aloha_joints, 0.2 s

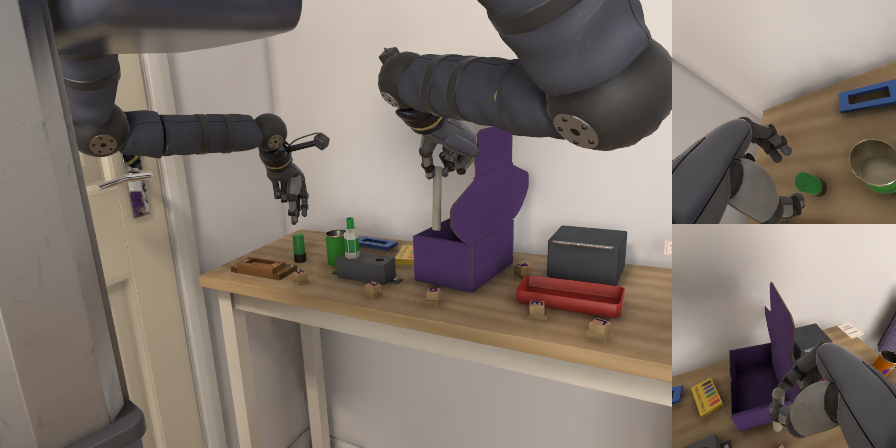R joints 38 17 -72 101 -3 -76 116, 529 41 232, 27 49 -83, 87 -49 0, 3, tips 15 34 124, 16 60 125, 7 45 63, -10 42 56, -22 42 51. L joints 8 36 -16 86 6 -62 57, 522 416 110, 0 -1 -100, -80 -60 0, 46, tips 15 -17 124, 24 -77 125, 6 -77 126, -10 -40 66, -21 -40 59. Torso joints 894. Base. Camera -193 -458 389, 67 70 -26, 71 -70 -7
[0.133, 0.626, -0.287, 1.509, 0.113, -1.078, 0.997, 0.47, 0.015, -0.017, 0.124, 0.024, -0.077, 0.125, 0.006, -0.077, 0.126, -0.010, -0.040, 0.066, -0.021, -0.040, 0.059, 0.661, 0.302, -1.252, 1.762, -0.055, -1.330, 2.030, 0.04, 0.015, 0.034, 0.124, 0.016, 0.060, 0.125, 0.007, 0.045, 0.063, -0.010, 0.042, 0.056, -0.022, 0.042, 0.051, 0.894, 0.000, 0.000, 0.000]

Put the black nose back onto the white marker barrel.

[0.143, 0.579, -0.286, 1.459, 0.040, -1.085, 1.058, 0.47, 0.015, -0.016, 0.124, 0.024, -0.077, 0.125, 0.006, -0.077, 0.126, -0.010, -0.041, 0.065, -0.021, -0.040, 0.059, 0.661, 0.301, -1.252, 1.763, -0.056, -1.332, 2.030, 0.00, 0.016, 0.041, 0.122, 0.017, 0.053, 0.123, 0.007, 0.045, 0.063, -0.010, 0.042, 0.056, -0.022, 0.042, 0.051, 0.894, 0.000, 0.000, 0.000]
